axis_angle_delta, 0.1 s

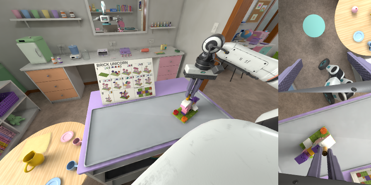R 281 -509 182, 0 0 -100, 72 69 0, 14. L 255 500 179, 0 0 -100, 84 -55 0, 128. Base. Head -37 40. Camera 138 -51 530, 61 -46 -65, -60 -80 0

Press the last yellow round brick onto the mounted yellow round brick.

right position: 0.0 0.0 -0.1; rotation: -0.50 0.42 -0.76 0.1; gripper: 2.9
left position: 0.0 0.0 0.0
base: 0.0 0.0 0.0
head: 0.1 0.0
